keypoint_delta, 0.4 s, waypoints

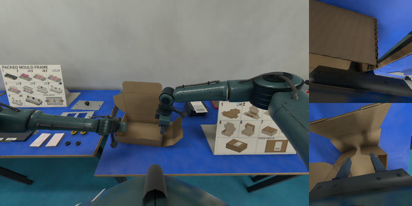R 43 461 346, -6 100 1, -10 1 -99, 57. L -193 510 389, 6 79 61, -99 0 10, 13. Base. Head 0 40. Camera 544, 0 64 77, 100 0 0

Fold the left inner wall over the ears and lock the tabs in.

R500511500500500502500499493 L500498499500498504500498504 B500500500 E499500
